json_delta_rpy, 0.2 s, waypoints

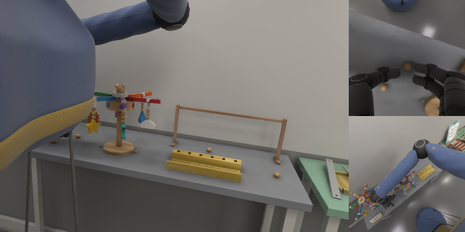R 609 254 31, 8 6 -99, -24 97 4, 27, tips 0 -25 158, 15 24 160, -15 24 160. Base. Camera -210 -390 404, 94 20 -26, 23 -97 9

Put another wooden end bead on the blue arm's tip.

{"arm": {"position": {"x": -2.4, "y": 0.4, "z": -8.1}, "rotation": {"roll": -2.2, "pitch": 3.5, "yaw": -0.1}, "thumb": {"thumb_x": 0.0, "thumb_y": 0.8, "thumb_z": 0.2}, "index": {"index_x": 0.0, "index_y": -0.2, "index_z": 0.3}, "middle": {"middle_x": 0.0, "middle_y": 0.1, "middle_z": -0.1}}, "base": {"forward": 0.0, "left": -0.1, "turn_left": 0.0}}
